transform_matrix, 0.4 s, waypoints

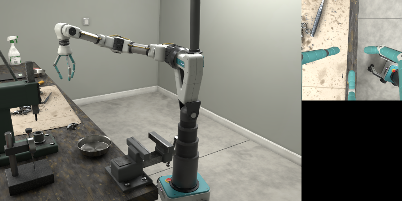R 683 -357 158, 0 0 -100, -97 25 0, 60, tips 0 -36 199, 31 18 200, -31 18 199. Base. Camera 660 1414 655, -26 -90 -35, -96 28 2
matrix: -0.247 -0.969 -0.002 0.683 -0.969 0.247 0.002 -0.357 -0.002 0.002 -1.000 0.158; gripper: 0.060; thumb: 0.000 -0.036 0.199; index: 0.031 0.018 0.200; middle: -0.031 0.018 0.199
base: 0.000 0.000 0.000

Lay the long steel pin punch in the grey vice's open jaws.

matrix: -0.247 -0.969 -0.002 0.683 -0.969 0.247 0.002 -0.358 -0.001 0.002 -1.000 0.158; thumb: 0.000 -0.037 0.200; index: 0.032 0.018 0.200; middle: -0.032 0.018 0.199
base: 0.054 -0.069 0.044
